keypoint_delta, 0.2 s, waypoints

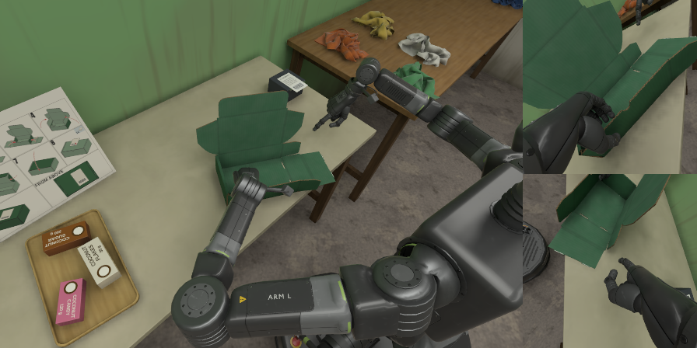R 369 761 838, 34 94 4, -93 34 -13, 0, tips 39 84 86, 27 143 97, 5 40 64, -10 38 58, -21 38 54. L 43 803 540, 1 100 9, 3 9 -100, 29, tips 15 -25 125, 21 -69 125, 4 -69 125, -13 -69 121, -28 -72 109. Base. Camera 1644, 8 79 61, 100 -10 0

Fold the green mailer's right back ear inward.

R500500500t500500500i500500500m500499500r500499501l501500500 L500504499499499506499500497t500500500i500500500m500500500r500500500l500500500
